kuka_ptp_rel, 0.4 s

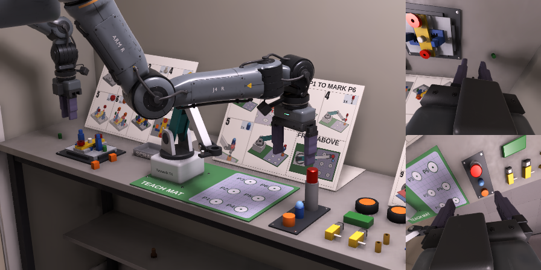R joints 21 6 16 74 -5 -96 -12, 538 -385 163, 0 0 -100, 0 -100 0, 94. L joints 33 63 -62 78 -60 -16 -79, 388 487 100, -1 0 -100, -13 99 0, 29. Torso joints 607. Base. Camera -558 -1399 732, 59 74 -33, 77 -63 -3

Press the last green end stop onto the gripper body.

L: PTP_REL {A1 -2.23, A2 -1.30, A3 3.47, A4 -12.16, A5 1.80, A6 4.34, A7 13.63}
